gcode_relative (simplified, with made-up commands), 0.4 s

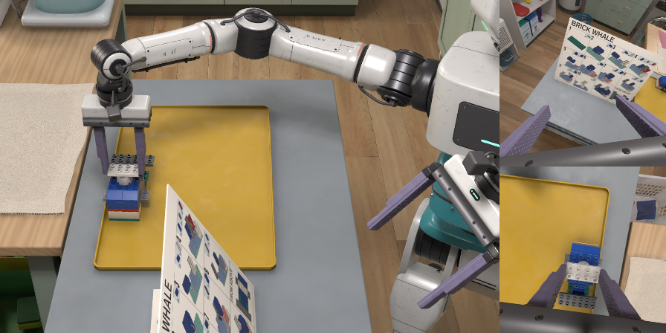R 359 -707 111, -1 0 -100, 47 -88 0, 63. L 541 -53 323, 38 -53 -76, -51 -81 30, 128. Base. Camera 1401 172 1185, -68 -38 -62, -49 87 1

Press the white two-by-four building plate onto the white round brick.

T1 G91 G1 X0.2 Y0.1 Z-8.7 A0.0 B0.0 C0.0 S52.7
